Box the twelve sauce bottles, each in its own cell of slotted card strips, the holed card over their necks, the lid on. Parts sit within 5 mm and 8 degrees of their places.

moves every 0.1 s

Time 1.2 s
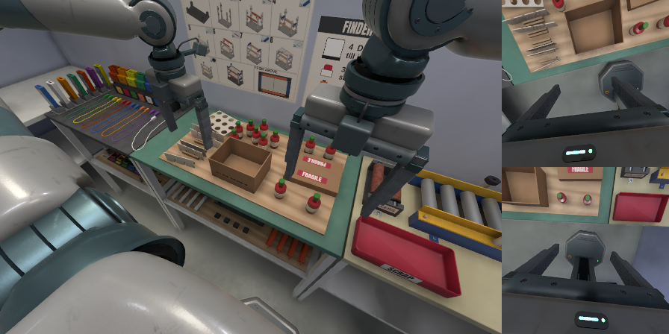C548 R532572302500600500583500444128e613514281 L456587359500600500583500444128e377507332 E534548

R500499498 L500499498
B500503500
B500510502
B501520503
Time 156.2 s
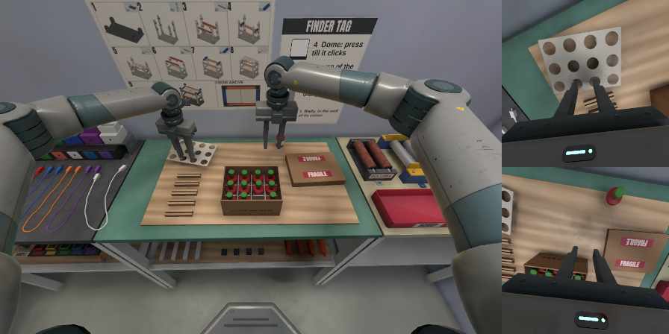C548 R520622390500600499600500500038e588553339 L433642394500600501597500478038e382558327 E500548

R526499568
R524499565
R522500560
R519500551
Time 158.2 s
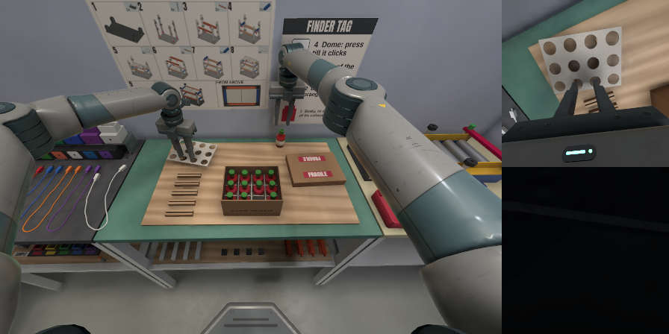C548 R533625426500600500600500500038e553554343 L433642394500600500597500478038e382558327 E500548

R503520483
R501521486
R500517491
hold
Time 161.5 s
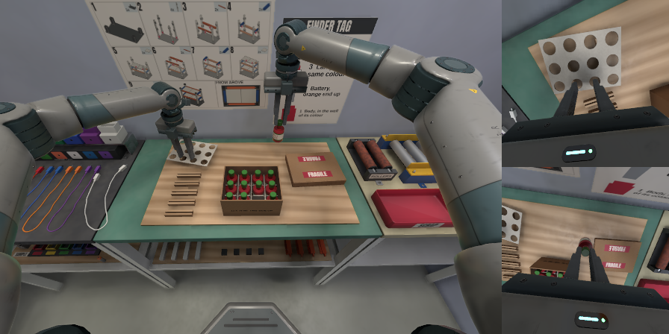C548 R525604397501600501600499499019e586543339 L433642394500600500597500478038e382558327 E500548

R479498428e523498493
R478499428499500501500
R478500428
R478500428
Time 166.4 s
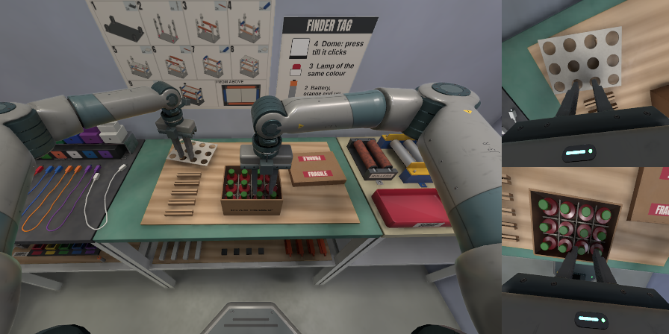C548 R510625340500600500600500500037e595554337 L433642394500600500597500478033e382558327 E500548

R560493530500499500500 L502510499
R563496532 L501508499
R564498532500498500500 L501506499
R564499533
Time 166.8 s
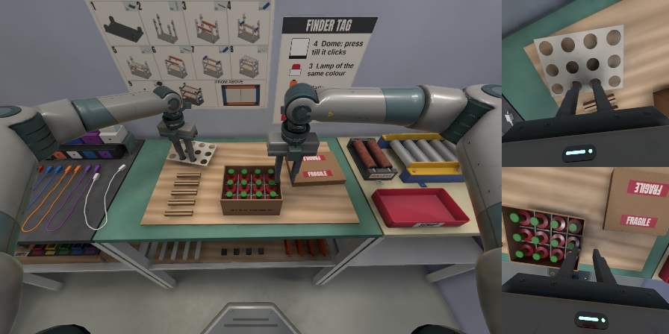C548 R529623351500600500600500501037e611552329 L433645394500600500597500478033e382560327 E500548

R564499533
R564499534501499499500
R564499534501499499500
R564499533e529498478
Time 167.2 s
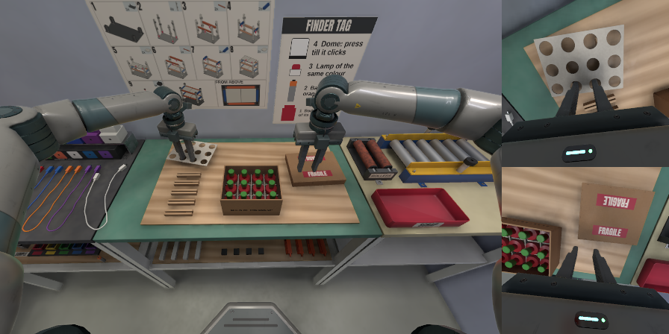C548 R549623362500600500600500503037e624553321 L433645394500600501597500478033e382560327 E500548

R564499533501499500500e525498479
R564499533501498500500e521498482
R563500533
R563502533
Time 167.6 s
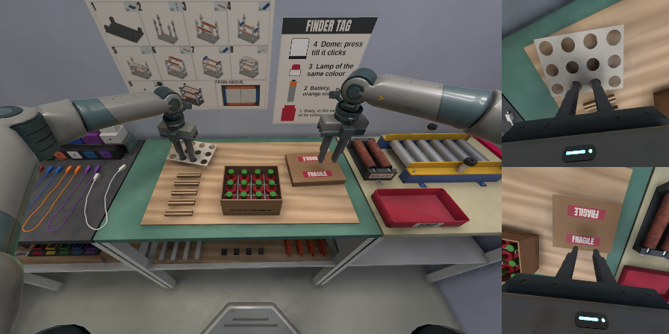C548 R569623372499600500600501504037e632552314 L433645394500600501598501478033e382560327 E500548

R562506532500499499500
R557517530500499499500
R550528526
R537537519501499499500
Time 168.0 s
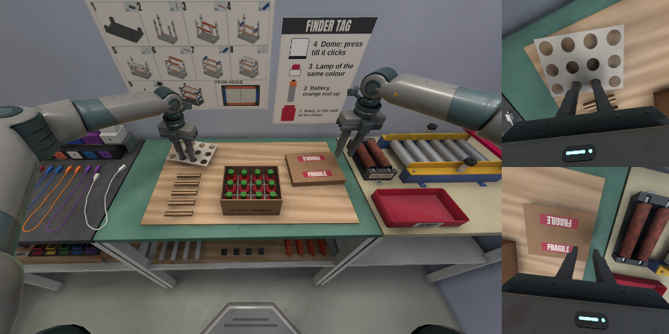C548 R587628382499600499600501505037e635554312 L433645394499600501598501478033e382560327 E500548

R524540511
R512534506
R505525502
hold
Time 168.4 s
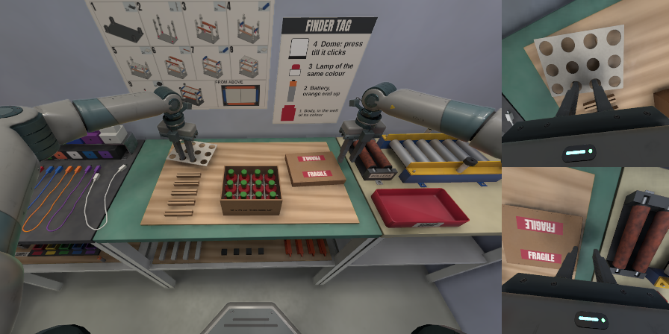C548 R593639385500600500600500506037e634560311 L433645394499600500598501478033e382560327 E500548

R500506499
hold
hold
hold
hold
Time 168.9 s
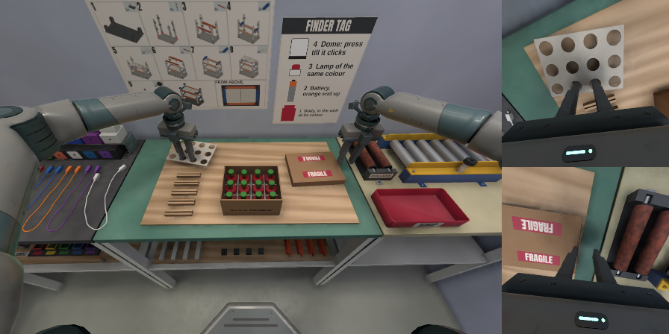C548 R594641385500600500600500506037e635560311 L433645394499600500598501478033e382560327 E500548

hold
R499499500
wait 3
R499499499500500500463 L500501499500501499480
hold
hold
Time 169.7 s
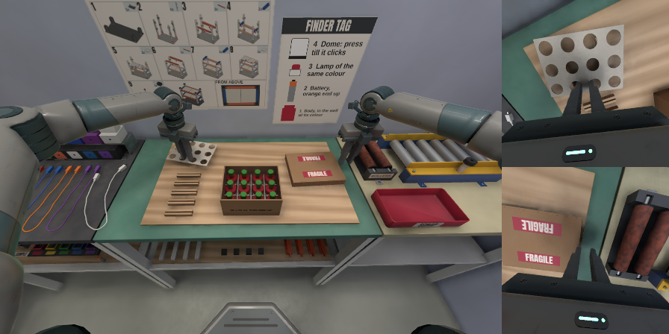C548 R593641385500600500600500506007e634561311 L433645394500600500597500477017e382560327 E500548

hold
L500499499
L500491499500500500495
L501479498
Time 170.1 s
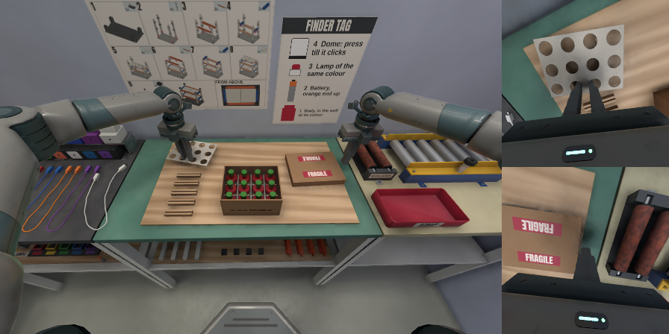C548 R593641385500600500600500506000e634561311 L433645394500600500597500477017e382560327 E500548

R500498499 L504464495500499500500
R500498499 L510454490
L518453483500498500500
L526457476500497500500
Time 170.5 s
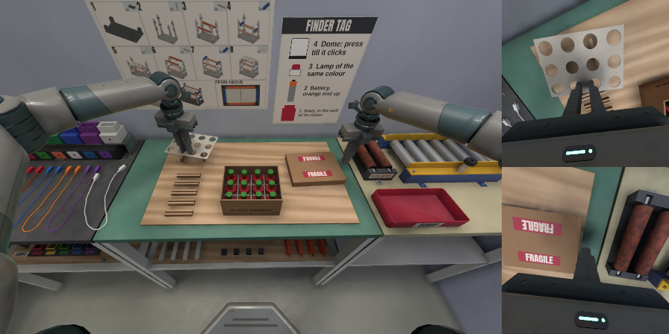C548 R593641385500600500600500506000e634560311 L437631391500600501598500479017e381555327 E500548

L534467470499497500500
L540477466499496500500e507488504
L543487463499496500500e510492506
L545493461499496500500e512495507
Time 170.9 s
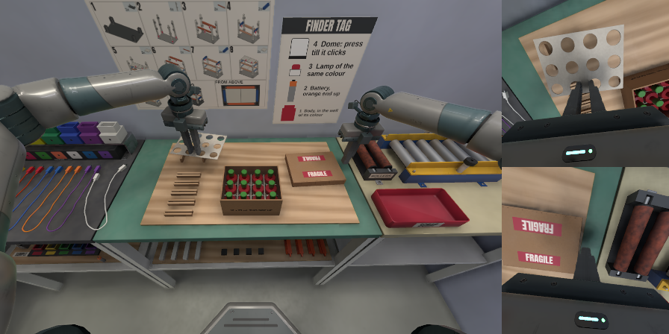C548 R593641385500600500600500506000e634560311 L449624381500600501598500483017e382550327 E500548

Re497498503 L545496460499496499500e515499508
L546498460499496499500e519499511
L545499460500495499500
L546500460500495500500
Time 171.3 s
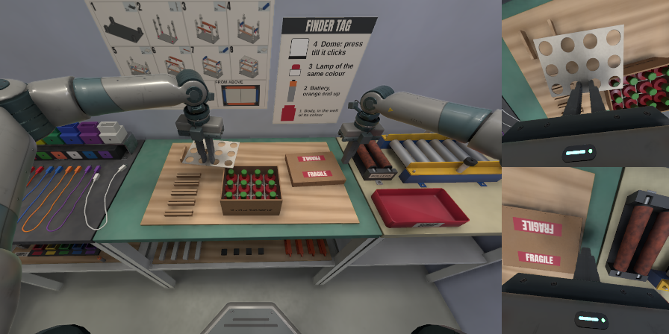C548 R593641386500600500600500506000e634560311 L464624369500600500599500488017e387549330 E500548

L545500460500495500500
L546499460499496500500
L545499460499496499500
L545499460500496499500
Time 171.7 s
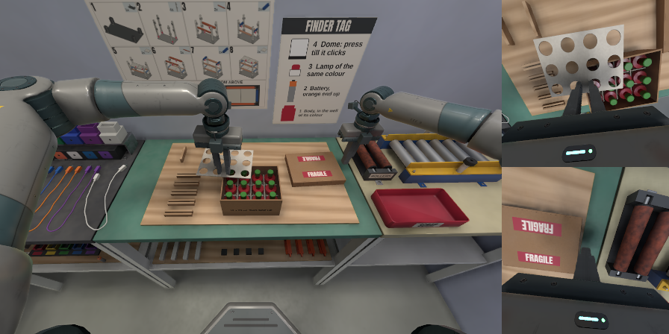C548 R593641385500600500600500506000e634560311 L478624356500600500600500492017e395549334 E500548

L545499460500496499500e537498514
L545499461500496500500e538498514
L542500463500496500500
L538501466500496500500
